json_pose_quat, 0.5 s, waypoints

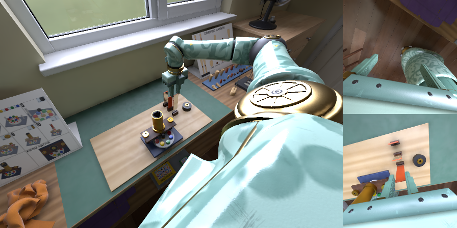R 427 -476 891, 0 0 -100, -26 -96 0, 27. L 243 297 673, 0 0 -100, 0 -100 0, 110. Base. Head -52 49. Camera 130 -62 1328, 40 -52 -76, -79 -61 0
{"right": {"position": [0.427, -0.476, 0.891], "rotation": [0.000, 0.991, -0.134, 0.002], "gripper": 0.027}, "left": {"position": [0.243, 0.297, 0.673], "rotation": [0.000, -1.000, 0.000, 0.000], "gripper": 0.110}, "base": [0.000, 0.000, 0.000], "head": [-0.916, 0.862]}

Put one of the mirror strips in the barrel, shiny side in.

{"right": {"position": [0.424, -0.436, 0.982], "rotation": [0.000, 0.991, -0.134, 0.000], "gripper": 0.019}}
